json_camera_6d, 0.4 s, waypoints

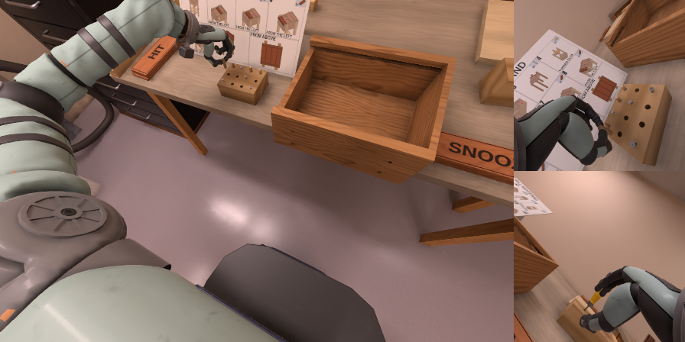R 470 -67 296, 23 -37 90, 3 -92 -39, 43, tips 13 12 105, 18 67 106, 4 67 105. L -91 -304 562, 16 35 92, -76 64 -12, 0, tips 15 -29 90, 16 -46 92, 5 -36 58. Base. Head 27 50. Camera 1180, -15 -39 -91
{"right": {"position": [0.470, -0.067, 0.296], "rotation": [-0.972, -0.121, 0.201, 0.034, -0.921, -0.389], "gripper": 0.043, "thumb": [0.013, 0.012, 0.105], "index": [0.018, 0.067, 0.106], "middle": [0.004, 0.067, 0.105]}, "left": {"position": [-0.091, -0.304, 0.562], "rotation": [0.631, 0.681, -0.370, -0.759, 0.640, -0.116], "gripper": 0.000, "thumb": [0.015, -0.029, 0.090], "index": [0.016, -0.046, 0.092], "middle": [0.005, -0.036, 0.058]}, "base": [0.000, 0.000, 0.000], "head": [0.471, 0.872]}

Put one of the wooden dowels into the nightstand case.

{"right": {"position": [0.470, -0.067, 0.295], "rotation": [-0.972, -0.121, 0.201, 0.034, -0.921, -0.388], "gripper": 0.043, "thumb": [0.013, 0.011, 0.105], "index": [0.018, 0.067, 0.106], "middle": [0.004, 0.067, 0.105]}, "left": {"position": [-0.113, -0.318, 0.552], "rotation": [0.739, 0.634, -0.229, -0.642, 0.765, 0.046], "gripper": 0.001, "thumb": [0.015, -0.031, 0.089], "index": [0.017, -0.044, 0.091], "middle": [0.005, -0.036, 0.058]}, "base": [0.000, 0.000, 0.000], "head": [0.470, 0.871]}
